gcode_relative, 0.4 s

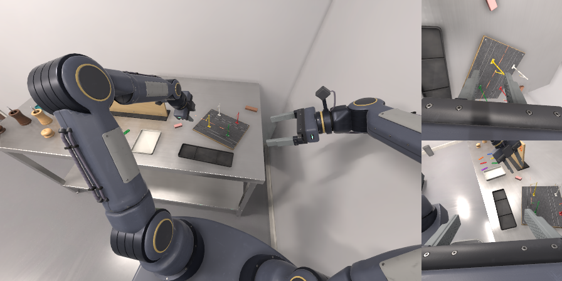R 448 -44 309, -5 86 -51, 99 -1 -11, 110. L 560 300 169, 45 -11 -89, 89 14 44, 41. Camera 44 25 716, 58 20 -79, 33 -94 0

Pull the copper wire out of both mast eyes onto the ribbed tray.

T2 G91 G1 X39.7 Y-10.4 Z-30.7 A11.0 B0.7 C-10.7 S40.8
